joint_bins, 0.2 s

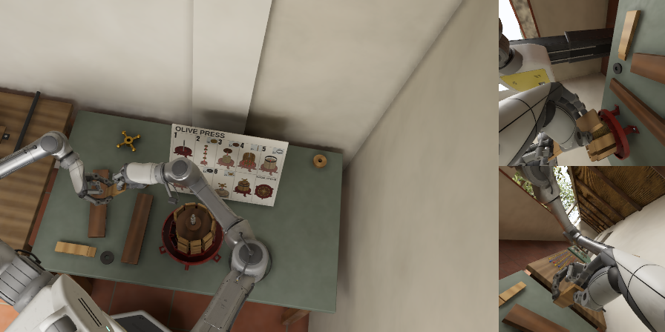R joints 82 15 -80 72 -28 48 94, 474 272 301, -23 45 -86, -48 72 50, 5, tips 16 38 134, 26 59 136, 7 59 135, -11 43 68. L joints 2 73 0 115 137 -80 -148, 446 325 221, 47 -73 -50, 85 52 5, 29, tips 15 -27 134, 26 -72 136, 7 -72 136, -12 -46 60. Torso joints 761. Base. Camera 110 -270 1769, 41 16 -90, 56 -82 11

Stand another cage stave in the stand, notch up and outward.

128 128 128 128 128 128 128 0 128 128 128 128 127 128 128 127 128 128 128 126 128 128 128 128 128 128 128 41 128 146 133 129 120 130 128 119 132 128 128 128 128 128 128 128
